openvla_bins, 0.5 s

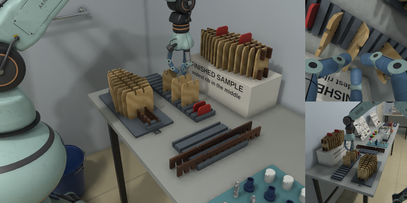R 109 -123 1040, 5 86 51, -51 -42 75, 17, tips 0 -17 147, 14 8 146, -14 8 146. Base. Camera 579, -5 -86 -52

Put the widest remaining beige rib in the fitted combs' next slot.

129 144 138 128 128 128 30 128 128 128 128 128 128 128 128 128 128 128 128
